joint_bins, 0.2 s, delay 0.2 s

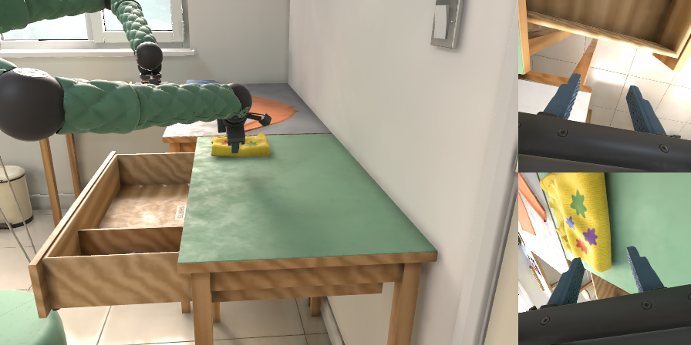R joints 75 34 -87 84 115 -51 29, 873 -4 853, -1 72 -70, 9 -69 -72, 56. L joints 106 54 -124 126 85 -68 -20, 610 246 860, 0 0 -100, -100 -1 0, 60. Torso joints 643. Base. Camera 856 -1258 1220, 7 93 -35, 100 -7 0

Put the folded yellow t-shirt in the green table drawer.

125 125 131 123 131 129 127 129 128 128 128 128 128 128 128 138 128 128 128 128
